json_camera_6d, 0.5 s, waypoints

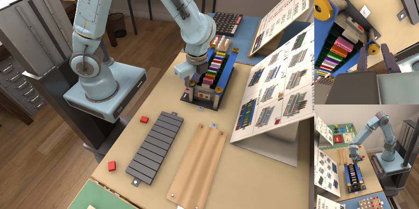R 142 -93 657, 12 65 75, -88 42 -22, 31. Base. Camera 567, -11 -64 -76
{"arm": {"position": [0.142, -0.093, 0.657], "rotation": [0.462, 0.635, -0.619, -0.879, 0.422, -0.224], "gripper": 0.031}, "base": [0.000, 0.000, 0.000]}

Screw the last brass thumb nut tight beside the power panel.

{"arm": {"position": [0.128, -0.097, 0.663], "rotation": [0.990, -0.134, -0.037, 0.077, 0.752, -0.654], "gripper": 0.031}, "base": [0.000, 0.000, 0.000]}
